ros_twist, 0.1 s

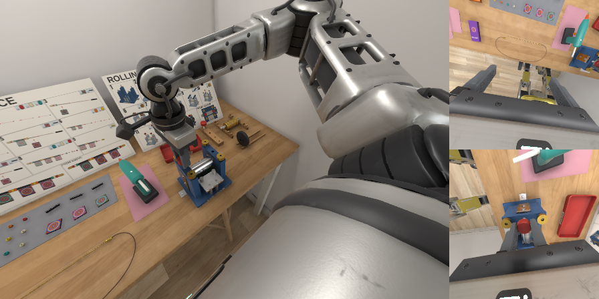R 376 -133 155, 0 0 -100, 100 9 0, 26. L 342 207 351, 0 0 -100, 0 -100 0, 110. Base. Head -40 46. Camera 102 -52 464, 53 -45 -72, -64 -77 0

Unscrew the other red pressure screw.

right_twist: {linear: {x: 0.000, y: 0.000, z: 0.000}, angular: {x: 0.01, y: 0.00, z: 2.01}}
right_gripper: {position: 0.000}
left_twist: {linear: {x: 0.000, y: 0.000, z: 0.000}, angular: {x: 0.00, y: 0.00, z: 0.00}}
left_gripper: {position: 0.110}
cmd_vel: {linear: {x: 0.000, y: 0.000}, angular: {z: 0.00}}
head: {pan: 0.00, tilt: 0.00}
